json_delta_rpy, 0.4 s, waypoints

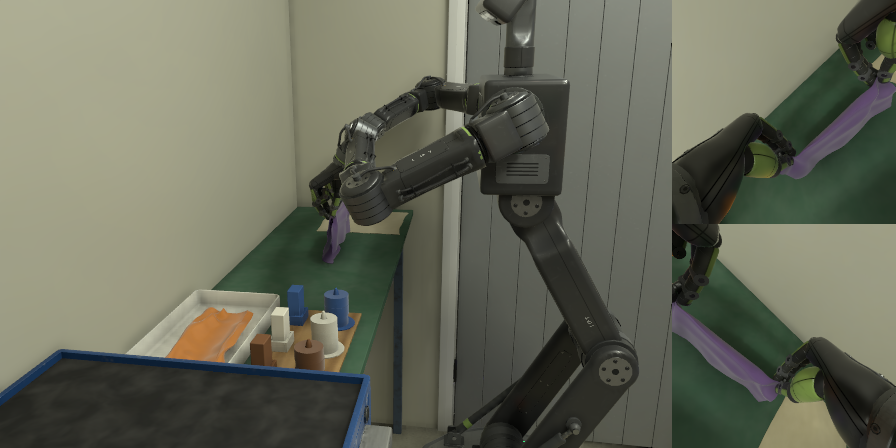R 469 -215 119, -7 -1 -100, 99 13 -7, 0, tips 11 37 126, 23 47 124, 7 51 127, -10 43 56, -22 42 51. L 461 -29 131, -7 0 -100, -98 16 7, 0, tips 15 -42 125, 25 -50 125, 7 -50 126, -10 -43 56, -22 -42 51. Base. Camera 165 1433 532, 18 -94 -28, -98 -18 -2

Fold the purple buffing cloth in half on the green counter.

{"right": {"position": {"x": 2.6, "y": 0.5, "z": -10.6}, "rotation": {"roll": 0.4, "pitch": 1.2, "yaw": 0.0}, "thumb": {"thumb_x": 9.2, "thumb_y": 44.6, "thumb_z": -23.9}, "index": {"index_x": -4.7, "index_y": -14.6, "index_z": -8.3}, "middle": {"middle_x": -3.4, "middle_y": -22.7, "middle_z": -14.5}, "ring": {"ring_x": -0.1, "ring_y": 0.3, "ring_z": -0.1}, "little": {"little_x": 0.4, "little_y": 0.0, "little_z": -0.1}}, "left": {"position": {"x": 8.5, "y": -0.3, "z": -9.8}, "rotation": {"roll": 0.1, "pitch": -0.5, "yaw": 0.0}, "thumb": {"thumb_x": 5.0, "thumb_y": -39.4, "thumb_z": -22.5}, "index": {"index_x": -6.7, "index_y": 17.9, "index_z": -9.5}, "middle": {"middle_x": -2.8, "middle_y": 19.9, "middle_z": -12.8}, "ring": {"ring_x": -0.1, "ring_y": -0.3, "ring_z": -0.1}, "little": {"little_x": 0.4, "little_y": 0.0, "little_z": -0.1}}, "base": {"forward": -0.1, "left": -0.8, "turn_left": 0.0}}
